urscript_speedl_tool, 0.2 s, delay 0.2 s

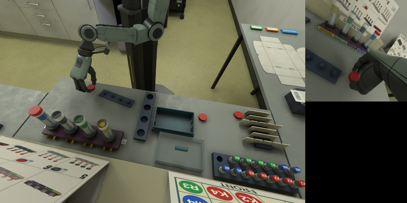R -325 573 498, 0 100 0, -44 0 -90, 31, tips 19 29 148, 30 79 150, 8 79 150, -13 49 72. Base. Camera 622, 1 82 57, 100 -2 0

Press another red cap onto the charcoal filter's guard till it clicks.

speedl(in_tool([0.056, 0.144, -0.156, 0.00, 0.00, 0.00]), a=5)
rq_move(220)
set_thumb([0.000, 0.000, 0.000])
set_index([0.000, 0.000, 0.000])
set_middle([0.000, 0.000, 0.000])
set_ring([0.000, 0.000, 0.000])
set_base([0.000, 0.000, 0.00])
